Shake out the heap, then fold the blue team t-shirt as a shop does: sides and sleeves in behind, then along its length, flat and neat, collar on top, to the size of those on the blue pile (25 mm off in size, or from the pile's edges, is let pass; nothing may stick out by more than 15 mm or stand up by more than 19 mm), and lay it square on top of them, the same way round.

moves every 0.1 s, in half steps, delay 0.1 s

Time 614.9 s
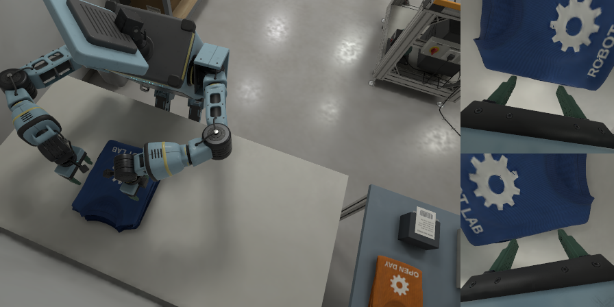C565 R364758347503600497470498405074e315703410 L421758331496600499530502595081e497701355

R516422504489500491500 L490422503496500514500
R514430504489498491500 L490430501496500514500
R508456503 L496456500
R502486500 L500486500
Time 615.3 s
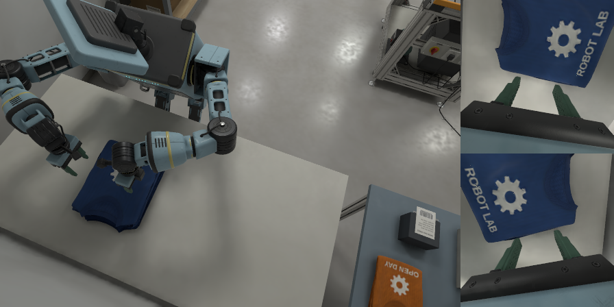C565 R367741348510599488471491405066e312696413 L419741332486599496530508595066e500694357

hold
hold
R500500500
hold
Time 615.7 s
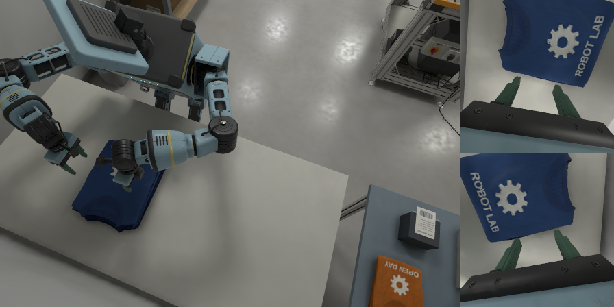C565 R367739348510599487471491405066e312696413 L419739332485599496530509595066e501694357

R504494515496500500504 L502494514498500504505
R511484538490500501500 L511484538491500507500
R517474557486500500505 L519474557487500508505
R520470565484498500500 L520470565485502508500
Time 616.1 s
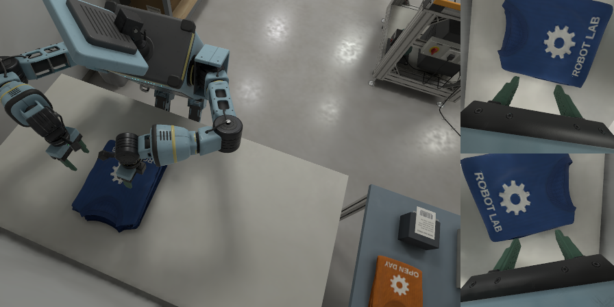C565 R369737353510598483471486405075e310695416 L421737337482598491529514595075e504693358

R520474563484498500504e475478539 L519472563487502506504
R519474561484500502500 L519474561487502506500e538478519
R519474561486500502505 L519472561487500508505e536476521
R520472563486498500500 L521472561487500508500e534478520
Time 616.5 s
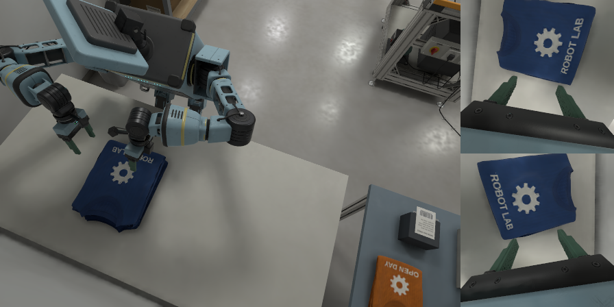C565 R373731367509595470471474408084e305690424 L425731351476595481529526592084e514689361

R520472563486498500504 L519472561487502506504e530478520
R519472561486498500500 L519472561487502506500
R514480548488500501500 L514478548491500507500
R507490523 L507490523
